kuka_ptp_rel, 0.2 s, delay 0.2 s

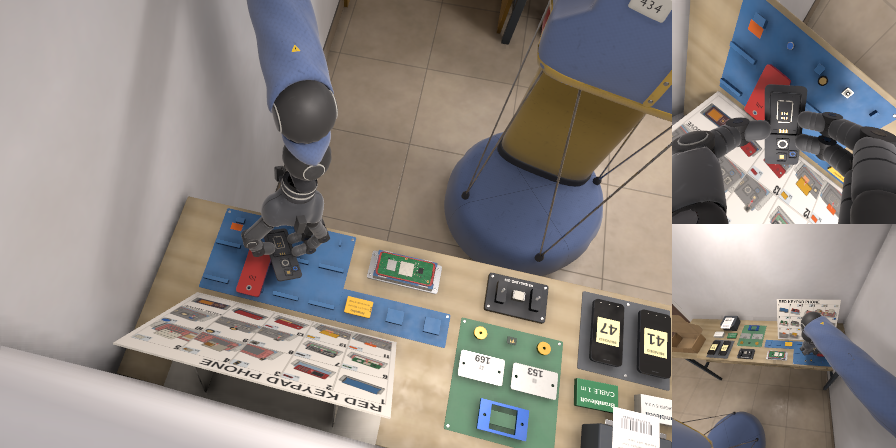R joints 113 63 -120 111 -69 -13 1, 770 -482 85, 34 -11 -93, -65 69 -32, 30, tips 0 -27 159, 15 25 160, -15 25 160. Torso joints 617. Base. Camera 1007 -214 1012, -33 -20 -92, -46 89 -3

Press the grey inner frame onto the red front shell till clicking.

PTP_REL {A1 0.38, A2 -2.50, A3 -0.13, A4 2.95, A5 -0.17, A6 1.47, A7 -5.85}
GRIP(14.8)
